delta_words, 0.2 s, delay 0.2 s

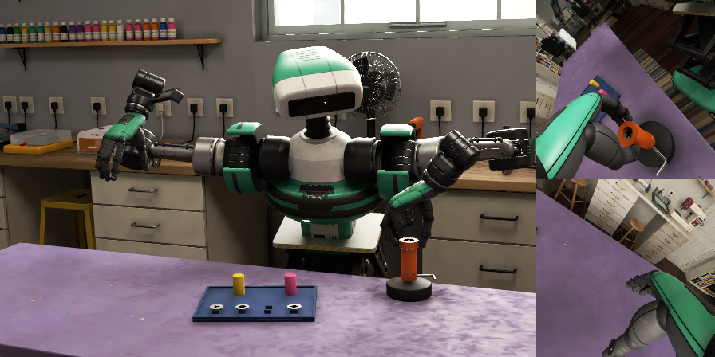R -336 341 1885, 0 100 0, -55 0 -84, 96, tips 15 -12 123, 21 106 124, 4 106 125, -13 107 122, -28 104 102. L 278 462 1643, 0 100 0, 91 0 -42, 37, tips 16 -21 125, 24 -72 126, 6 -73 126, -10 -42 56, -22 -42 51. Base. Camera 1401, -1 19 98, 100 3 0

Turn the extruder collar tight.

R right 0 L left 1 away 2 ccw 44 open 13t499506500i499492499m500495500r500501508l501502506 B500500500
